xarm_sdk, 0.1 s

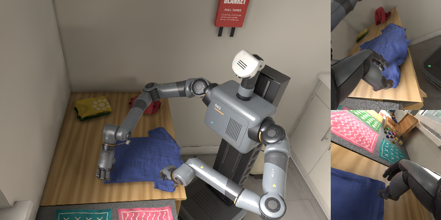R 641 -248 56, 0 1 -100, 78 63 1, 40, tips 17 18 124, 26 75 125, 6 75 124, -15 75 121. L 411 -34 53, -1 0 -100, 16 99 0, 40, tips 17 -19 123, 26 -75 125, 6 -75 125, -15 -75 121. Base. Camera 969 480 1156, -51 -56 -65, -78 62 8
right.set_servo_cartesian([640.8, -247.7, 55.5, 179.6, -0.5, 128.9])
right.set_gripper_position(356)
right.move_thumb(16.8, 18.3, 123.9)
right.move_index(26.1, 74.8, 124.7)
right.move_middle(5.6, 75.1, 124.4)
right.move_ring(-15.1, 74.7, 120.9)
left.set_servo_cartesian([410.9, -33.8, 52.8, 180.0, -0.9, 170.8])
left.set_gripper_position(350)
left.move_thumb(17.2, -18.6, 123.5)
left.move_index(26.1, -74.6, 124.5)
left.move_middle(5.6, -74.7, 125.0)
left.move_ring(-15.1, -75.0, 121.0)
base.move(0.0, 0.0, 0.0)

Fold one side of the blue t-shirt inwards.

right.set_servo_cartesian([641.4, -248.7, 39.3, 179.7, -0.4, 128.4])
right.set_gripper_position(357)
right.move_thumb(16.7, 18.4, 123.9)
right.move_index(26.1, 74.6, 124.7)
right.move_middle(5.6, 75.2, 124.3)
right.move_ring(-14.7, 74.6, 120.9)
left.set_servo_cartesian([411.1, -33.9, 37.7, 180.0, -0.8, 170.8])
left.set_gripper_position(355)
left.move_thumb(17.1, -18.5, 124.1)
left.move_index(26.2, -74.9, 125.1)
left.move_ring(-14.7, -75.5, 120.5)
base.move(-0.2, 0.0, 0.0)
